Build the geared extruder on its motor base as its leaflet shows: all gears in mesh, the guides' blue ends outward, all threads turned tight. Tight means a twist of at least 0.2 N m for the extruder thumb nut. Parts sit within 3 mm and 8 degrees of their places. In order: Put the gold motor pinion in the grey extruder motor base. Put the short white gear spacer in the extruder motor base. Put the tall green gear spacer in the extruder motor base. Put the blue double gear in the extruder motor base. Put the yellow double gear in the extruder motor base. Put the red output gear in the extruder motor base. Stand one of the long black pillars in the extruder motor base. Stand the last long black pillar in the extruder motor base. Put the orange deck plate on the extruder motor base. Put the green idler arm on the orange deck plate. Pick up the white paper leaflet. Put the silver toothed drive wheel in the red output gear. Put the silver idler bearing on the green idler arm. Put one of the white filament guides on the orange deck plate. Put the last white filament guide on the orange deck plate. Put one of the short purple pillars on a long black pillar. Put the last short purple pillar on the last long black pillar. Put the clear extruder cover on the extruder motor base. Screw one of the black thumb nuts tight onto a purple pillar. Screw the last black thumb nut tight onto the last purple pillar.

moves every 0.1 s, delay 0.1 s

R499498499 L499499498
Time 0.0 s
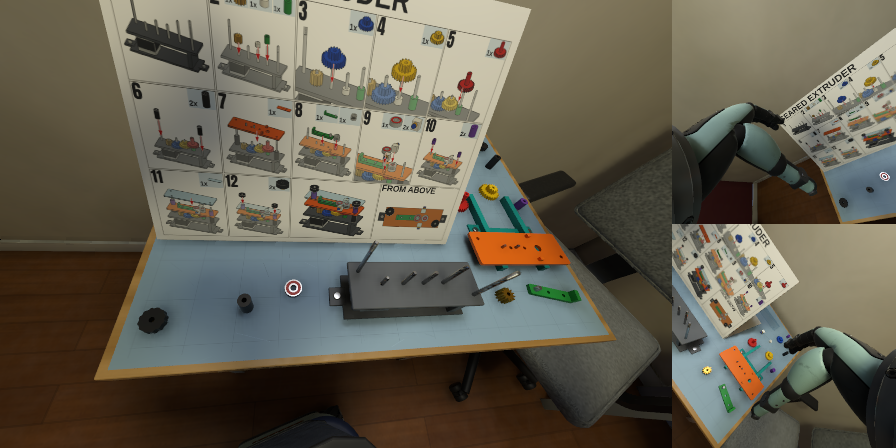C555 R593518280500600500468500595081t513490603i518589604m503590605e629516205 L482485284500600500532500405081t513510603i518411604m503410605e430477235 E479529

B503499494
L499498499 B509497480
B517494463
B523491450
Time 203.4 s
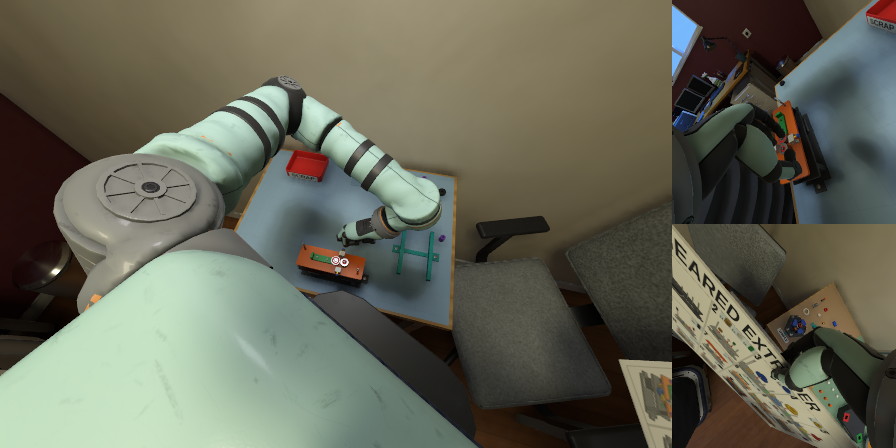C561 R633564196450587504586550494000t513534603i518543605m503543604e587531140 L505635312500600500600500502012t514478590i514443592m505464562e472569347 E539558

hold
hold
Rm501486491
Rm500485490 Lt500501502i500499502m500500502
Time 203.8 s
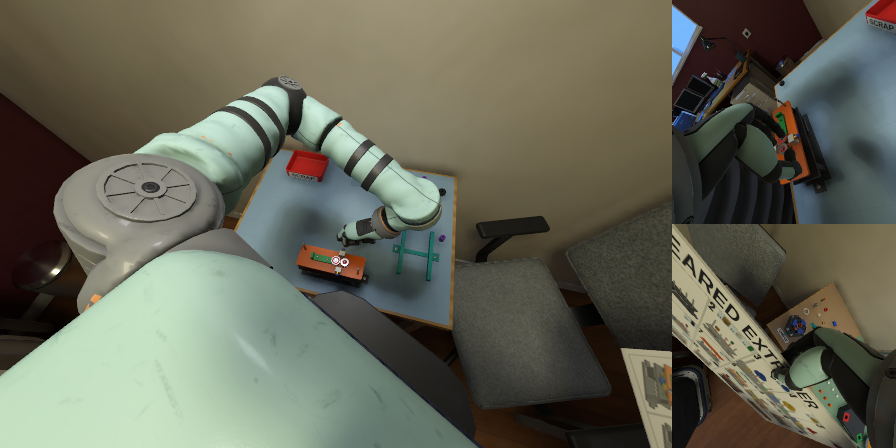C561 R633564196450587504586550494000t513534603i518543605m504543604e587531140 L505635312500600500600500502012t514478590i514443592m505464562e472569347 E539558

Lt501506508i500491509m499499512
Rm501487492 Lt500518513i502479513m498487530
Lt499527512i502472510m499460540
Lt500526506i505479504m501450531
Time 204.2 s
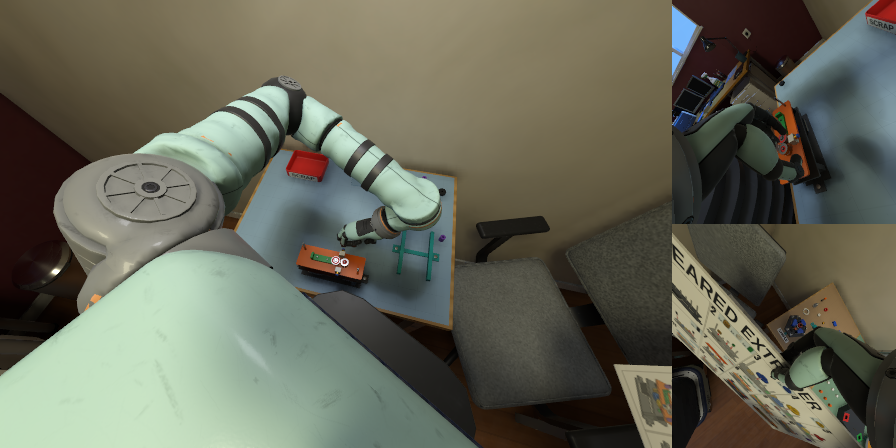C561 R633564196450587504586550494000t513534603i518543605m504543604e587531140 L505635312500600500600500502042t514493603i515424605m504454591e472569347 E539558

Lt499517500i505490500m501461514
Lt499508498i504495499m502477502
Rm501486491
hold
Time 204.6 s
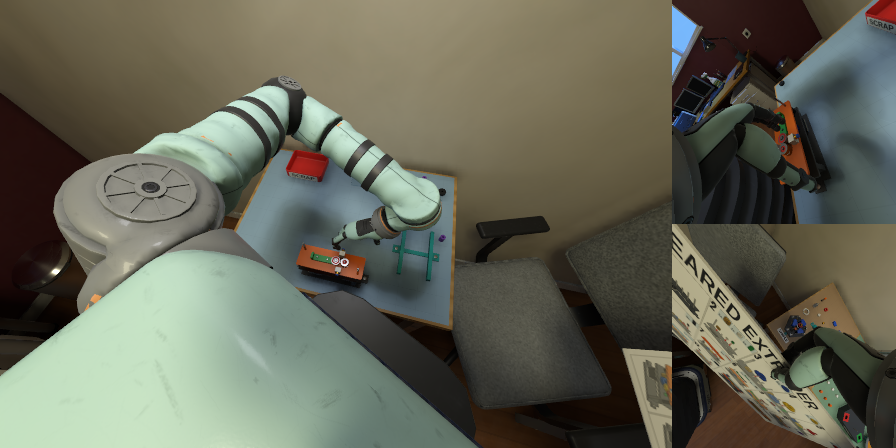C561 R633564196450587504586550494000t513534603i518543605m504543604e587531140 L505635312500600500600500502081t513510603i520411604m505412606e472569347 E539558

hold
Rm501487492
hold
L501500501500494500500t500489501i500505501m500505499
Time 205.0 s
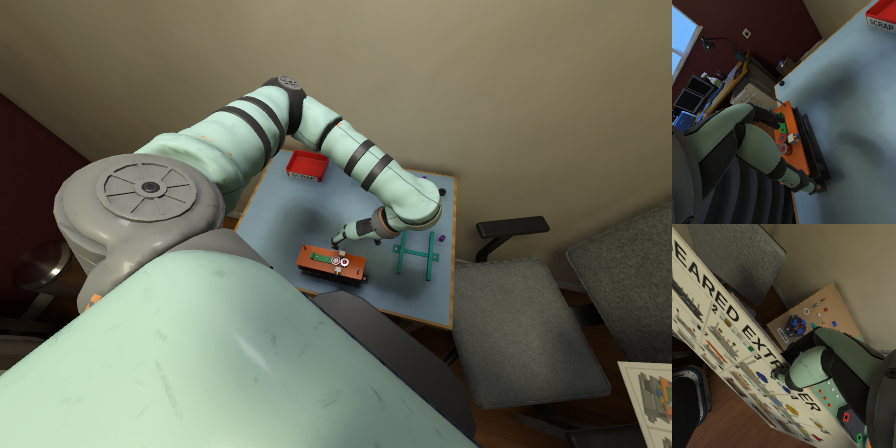C561 R633564196450587504586550494000t513534603i518543605m503543604e587531140 L505635312500600500600500502081t513510603i520411604m506411606e472569347 E539558

L507502502500485500500t500484501i500511501m500511499
Ri497477487m501486491 L513504503500477500500t500484501i500512501m500512500
L517506505500469500500t500486500i500512500m500513500
L520507506500464499500t500486501i500511500m500513501e495512497
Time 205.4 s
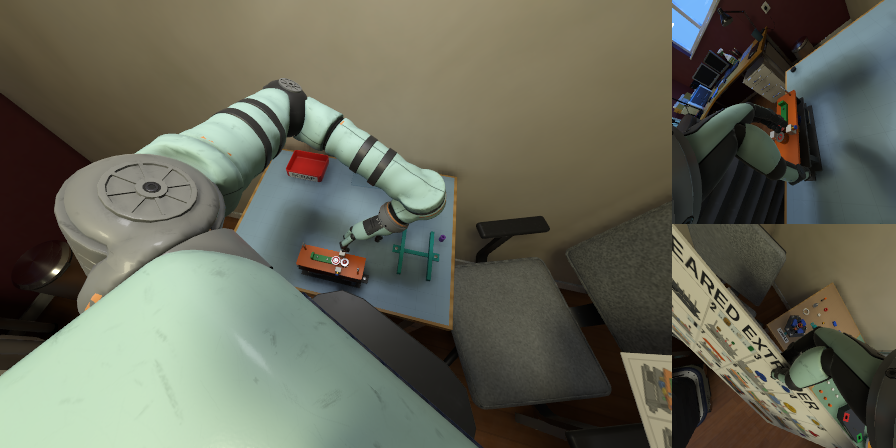C561 R633564196450587504586550494000t513534603i518543605m503543604e587531140 L510637313499600500593501536058t513494604i520423606m506423605e472570347 E539558

L520507506500463499500t500488500i500511500m500512500
Rt504535476i497477486m501488492 L520507506500464499500t500494500i500511500m500512500
L521507505500464499500t500496500i500510500m500505500
L520508505500464499500i500505500m500505500
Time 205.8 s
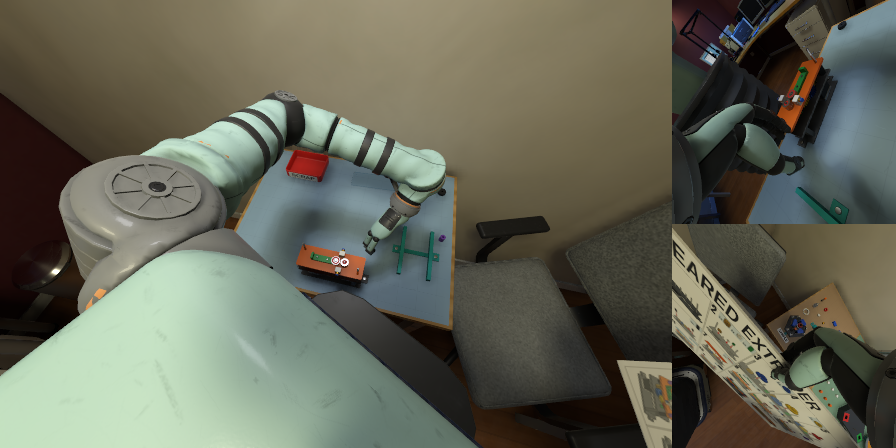C561 R633564196450587504586550494000t513534603i518543605m504543604e587531140 L519641316500600500565501576036t513484604i520435606m506436605e470574346 E539558

Rm501486491 L520507506500463499500t500499500i500501500m500501500
L520507506500463500500t500494499i500502499m500504499
L520507506500464500500t500499500i500502500m500501500
Rm501487492 L521507506501464499500t500495499i500504499m500503499
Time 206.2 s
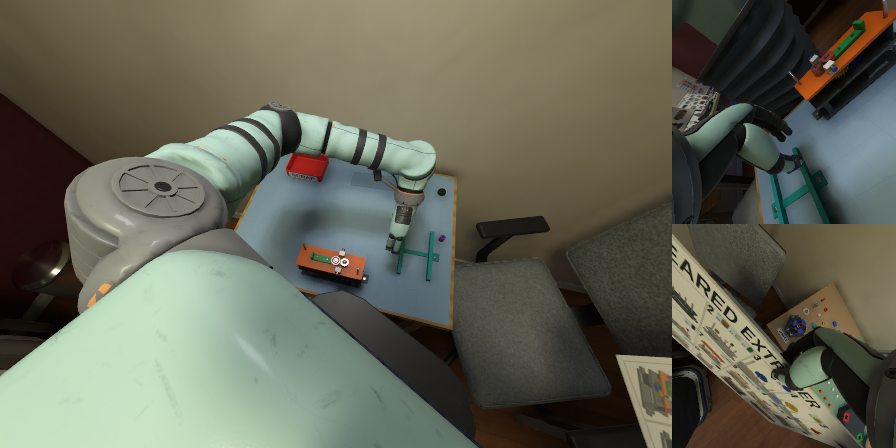C561 R633564196450587504586550494000t513534603i518543605m503543604e587531140 L530645319499600499507501600028t513480604i520440605m506440605e466580344 E539558

L520507505501463499500t500502500i500500501m500500501
L520507505500463499500i500499500
Rm501486491 L520507506500463499500
L520507505501463499500
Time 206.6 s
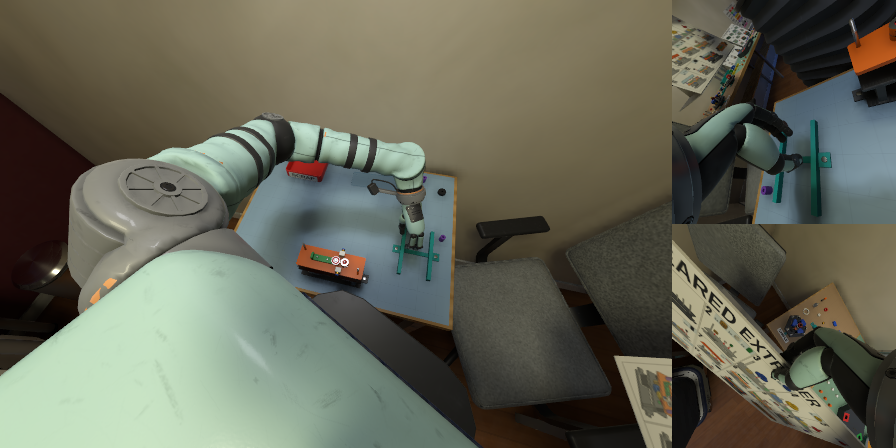C561 R633564196450587504586550494000t513534603i518543605m504543604e587531140 L540649321499600499452500588029t513481604i520440605m506440606e462583343 E539558

L521507505501464499500m500500499
L521507505501464499500
Rm501487492 L520506505501463499500
L520506504500463498500
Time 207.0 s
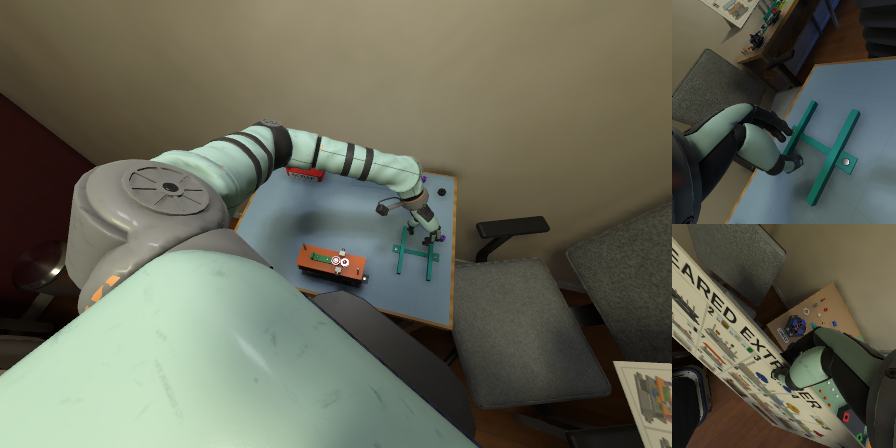C561 R633564196450587504586550494000t513534603i518543605m503543603e587531140 L548652324498600500416499554029t513481604i520440605m506440605e462585342 E539558

L521507504500464498500
L521507504501464499500
Rt504535477m501485491 L521506505501463499500
L521506505501463499500
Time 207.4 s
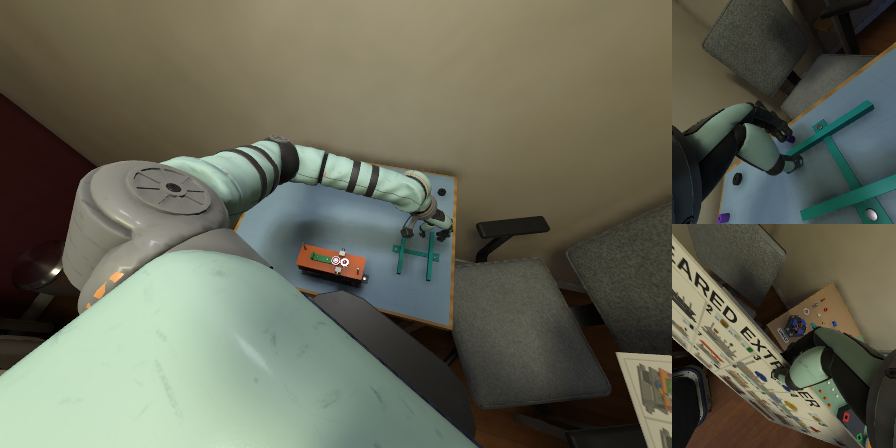C561 R633564196450587504586550494000t513534603i518543605m504543604e587531140 L558656326499600499400499501029t513481604i520440605m506440605e464591338 E539558

L521506505501463500500
Rm501487492 L518505505501467500500
L514504503502474499500
L508502501502484499500
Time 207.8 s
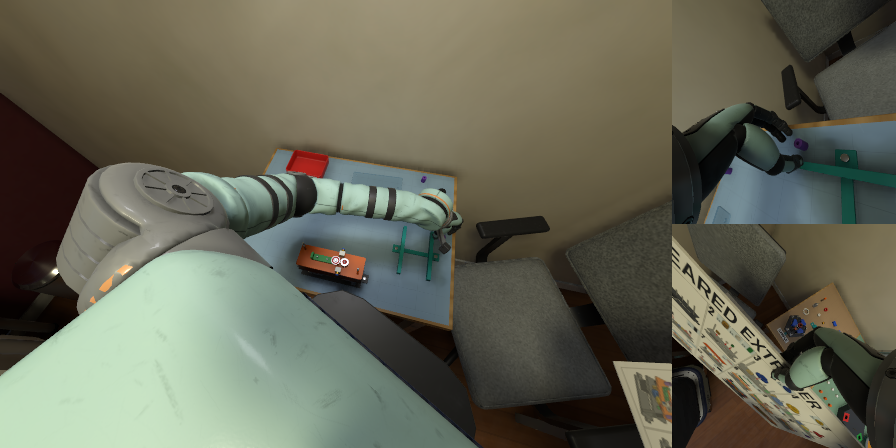C561 R633564196450587504586550494000t512534603i518543605m503543604e587531140 L567659329500600498413499451029t513481604i520440605m506440605e472603326 E539558

L503499501501493500500
Rm501485491
hold
hold
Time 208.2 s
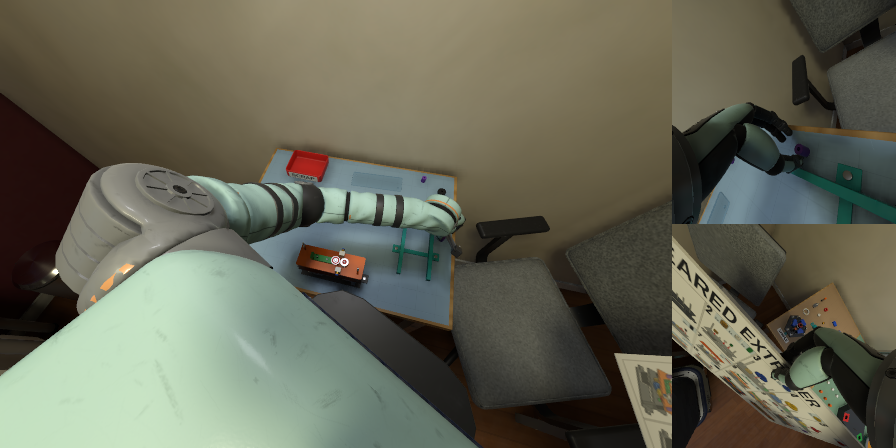C561 R633564196450587504586550494000t512534603i518543605m504543604e587531140 L569660329500600499418499442029t513481604i520440605m506440605e476605321 E539558

Rm501487492
L499499499t500498500i500502500m500502500
L499504499t500496500i500505500m500504500
L498509499
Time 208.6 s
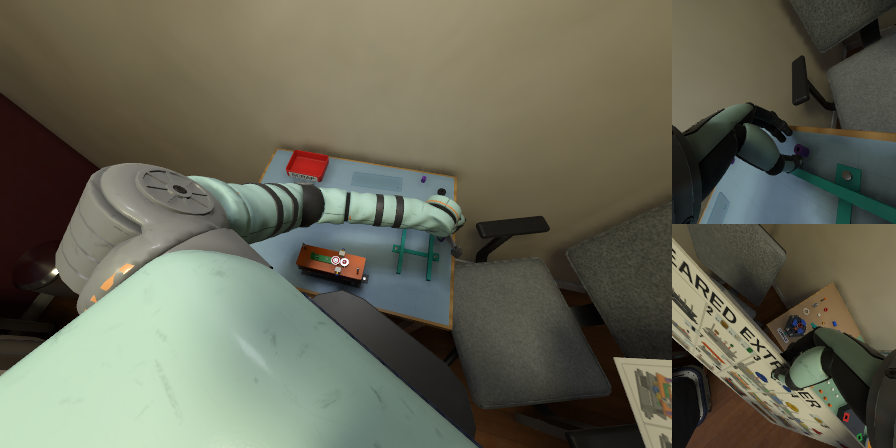C561 R633564196450587504586550494000t512534603i518543605m504543604e587531140 L569661329500600499418499442026t513480604i520441605m506441605e476606321 E539558

Rt505535477m501486491 L498510499t500496500i500505500m500504500
L499510500t500497500i500505500m500504500
Lt500497500i500505500m500504500
Rm501487492 L498500500t500497500i500505500m500504500
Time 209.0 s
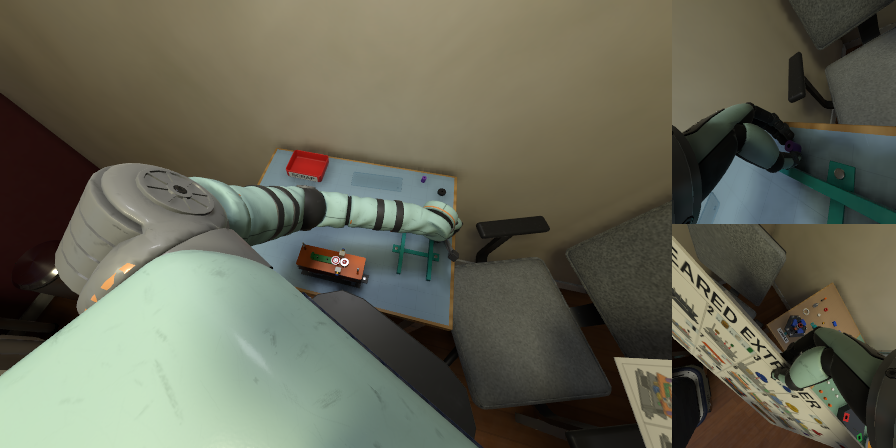C561 R633564196450587504586550494000t513534603i518543605m503543604e587531140 L569665329500600499418499442018t513476604i520447605m506445605e476606320 E539558

Lt500497500i500505500m500504500
Lt500496500i500505500m500504500
Rm501486491 Lt500496500i500505500m500504500
Lt500501500i500501500m500504500
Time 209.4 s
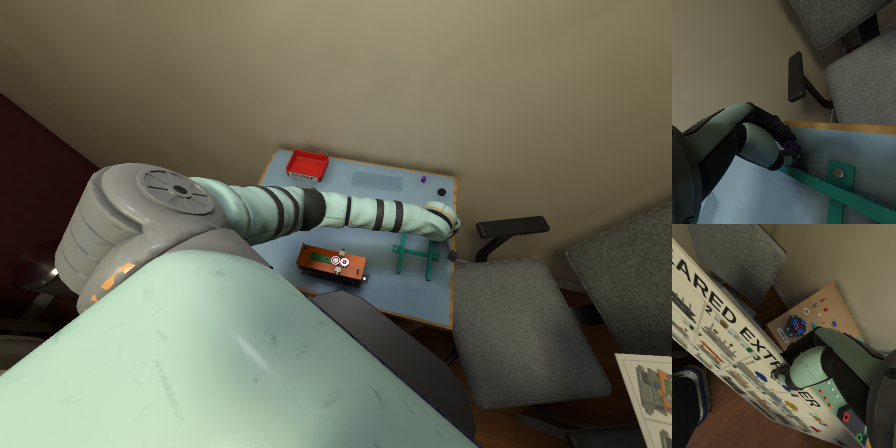C561 R633564196450587504586550494000t513534603i518543605m504543604e587531140 L568665329500600500418499442010t513474605i520452606m506450605e476606319 E539558

Lt500499500i500502500m499500500
Lt501492498i499504499m500502499
Rm501488493 Lt501485496i498507498m500504498
Lt501487496i498506497m500504498
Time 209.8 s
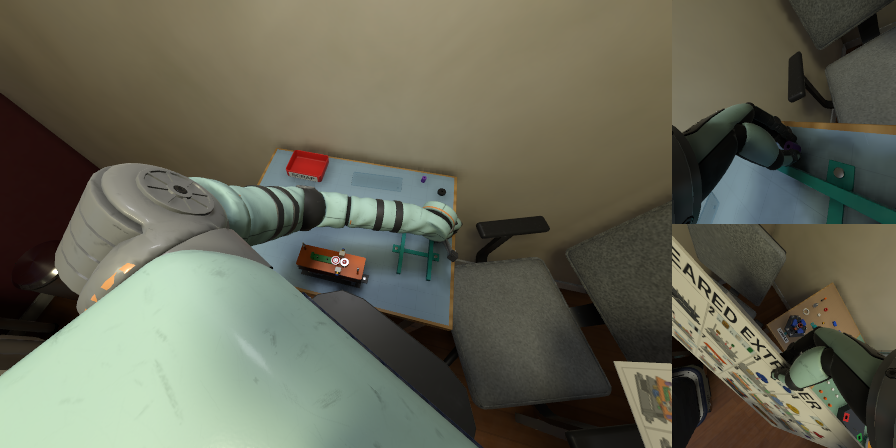C561 R633564196450587504586550494000t513534603i518543605m503543603e587531140 L568665329500600500418499442008t513473604i520453606m505451605e476606320 E539558

L498497500500501499500t501487496i498508497m499506497
Rm501486491 L494486499500504499500
Rm501485490 L487475498500509500500
L472473496500520500500t501486496m500507498
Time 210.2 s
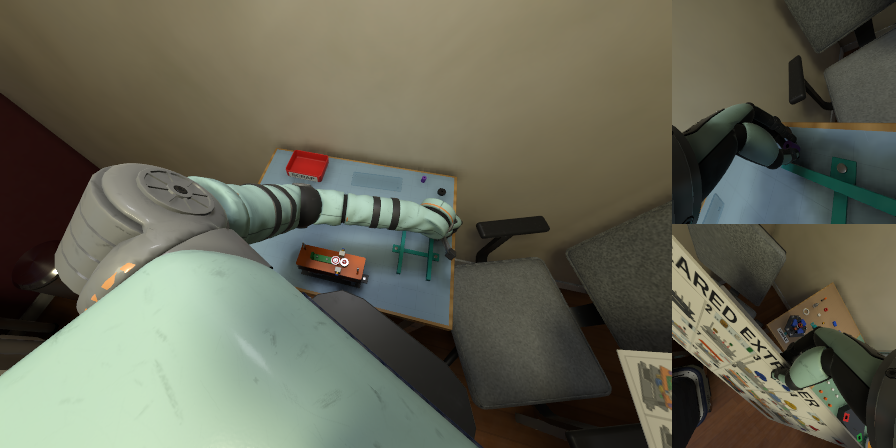C561 R633564196450587504586550494000t513534603i518543605m504543604e587531140 L567661328500600500416500446007t513472604i520453606m505451605e474606321 E539558

Rm501487492 L457474494500531500500t501485495i498509497e454476536
Rm502489494 L450475493500536500500t502484494i498509496m500507497e452465539
L449476493499537500500m500508496
Rm501487493 L450478492499537501500
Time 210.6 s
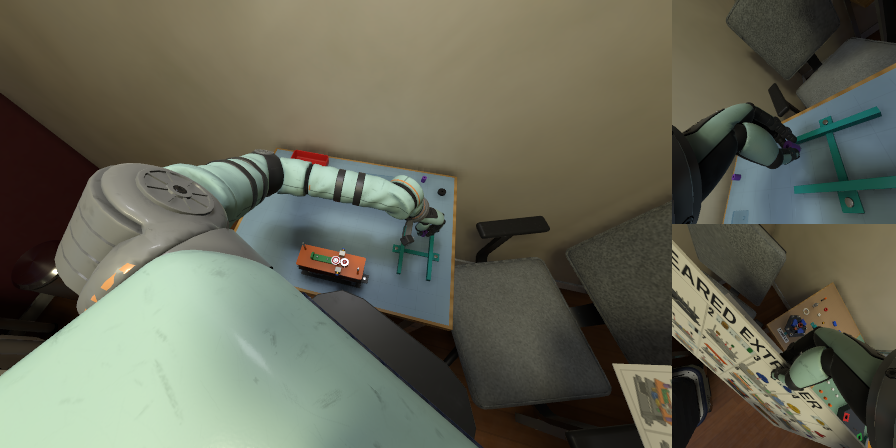C561 R633564196450587504586550494000t513534603i518543605m503543604e587531140 L549650326501600501401501490007t513472604i520454606m505451605e456596335 E539558

Rm502489493 L450478492499537501500
L449479493499537501500
Rm501487491 L448481493499538501500
Rm501485490 L448483493499538501500e473472503
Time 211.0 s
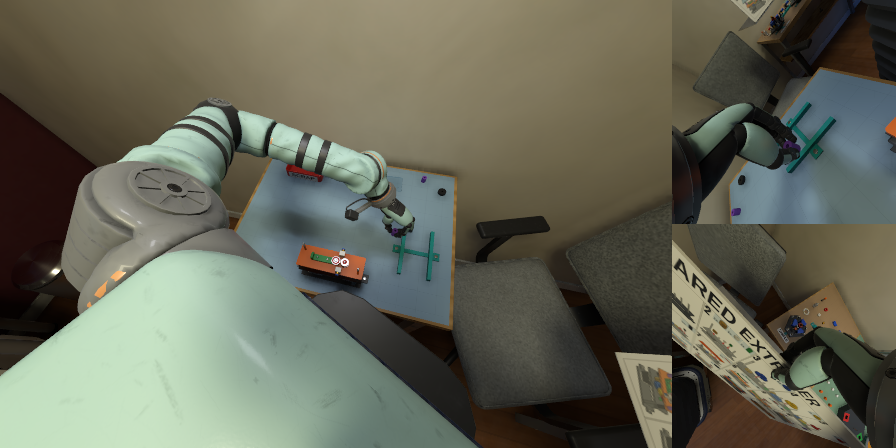C561 R634564196450587504586550494000t513534603i518543605m504543604e587531140 L524641322500600501414499551007t513472604i520454605m505452605e438571346 E539558

L448484492498538500500
L447487492498539500500
Rm501487492 L447490492499539501500
L448491492500539501500
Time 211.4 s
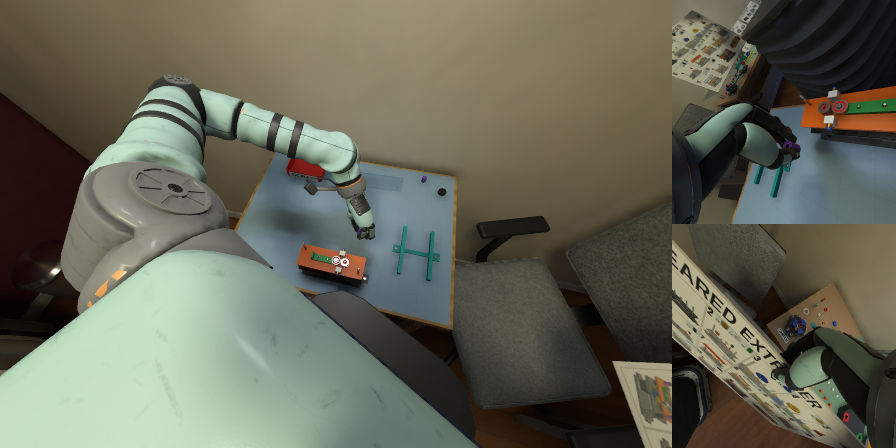C561 R634564196450587504586550494000t513534603i518543605m503543603e588531140 L501635319501600500457500590007t513472604i520454605m505452605e427563345 E539558

L449493493500539501500
L448494492499539501500
Rm501485491 L450495492499537502500
L460497494500529502500
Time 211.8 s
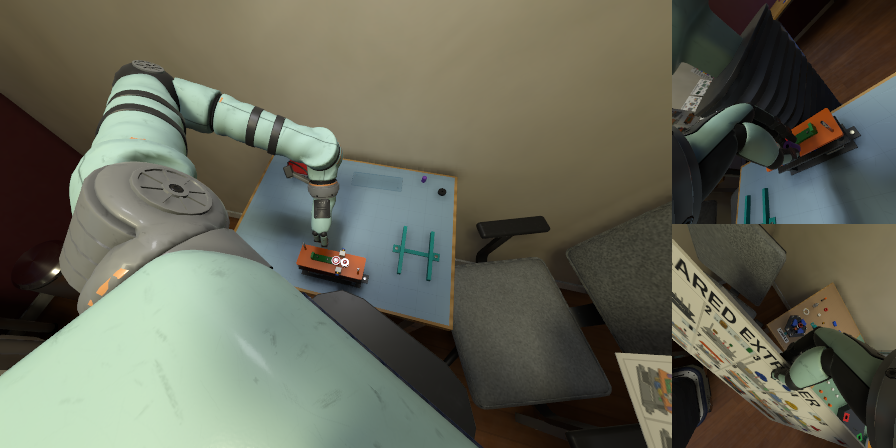C561 R634564196450587504586550494000t513534603i518543605m504543604e587531140 L481633316501600500507500600007t513472604i520454605m505452605e422559343 E539558

L472498496500521501500
Rm501487492 L484499498500511501500
hold
L498499500500501500500t500484494i498508497
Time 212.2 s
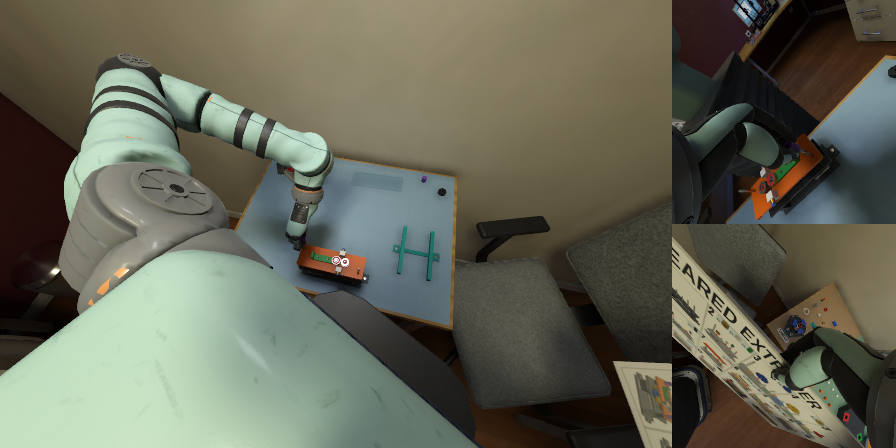C561 R634564196450587504586550494000t513534603i518543605m503543604e588531140 L472633315499600500532500595007t513472604i520454605m505452605e419556342 E539558

L499499500
Rm501486491
hold
L498500500499500500500
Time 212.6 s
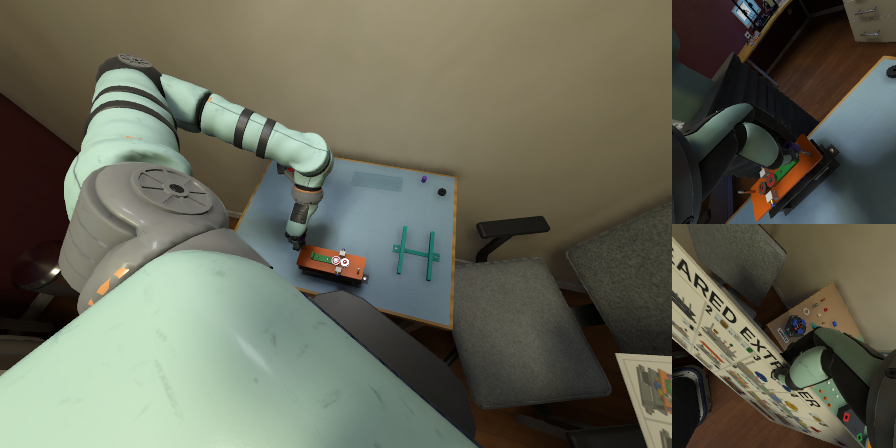C561 R634564196450587504586550494000t513534603i518543605m503543604e587531140 L471633315500600500533500595007t512472604i520453605m505451605e419556342 E539558

Ri497477486m501487493 L498502500498500500500
L498503500
L499504500
Rm501486491 L499505499
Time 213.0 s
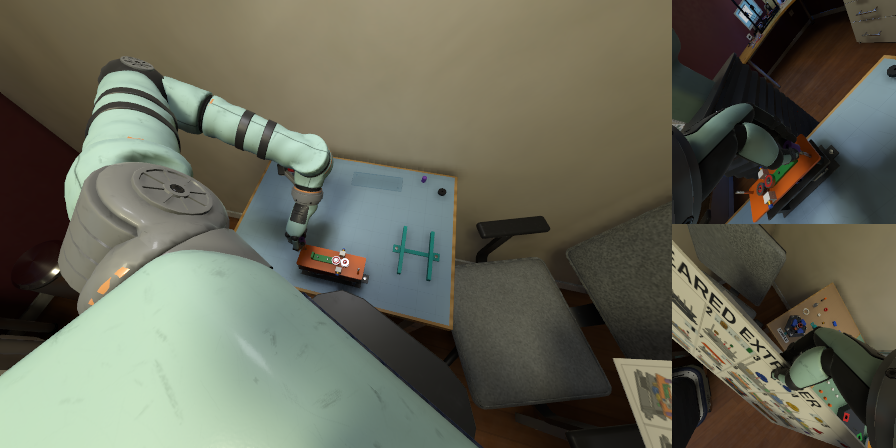C561 R634564196450587504586550493000t513534603i518543605m504543604e588531140 L471634315499600498533502595007t512472604i520453605m505451605e419557342 E539558

L499505499
L499504500
L499504500
Rm502488493 L499504500
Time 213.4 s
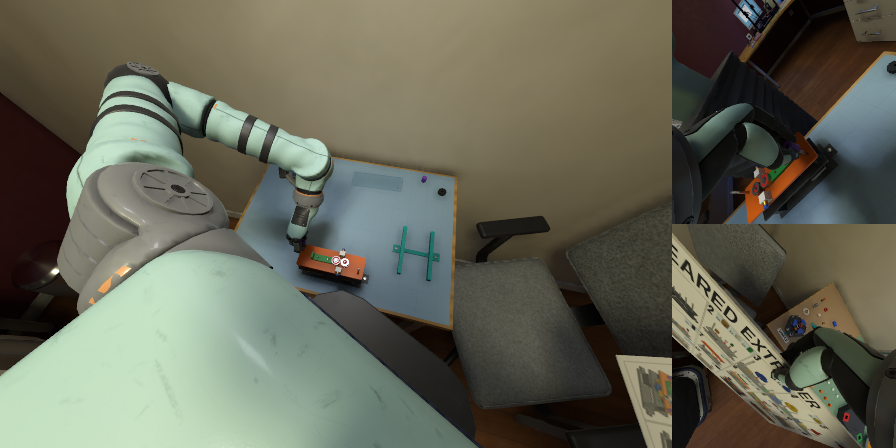C561 R634564196450587504586550494000t513534603i518543605m503543604e587531140 L471637315499600498533502595007t512472604i520453605m505451605e419559342 E539558

L499504499
L499504499t502485495
Rm502490494 L498505500
L498505500
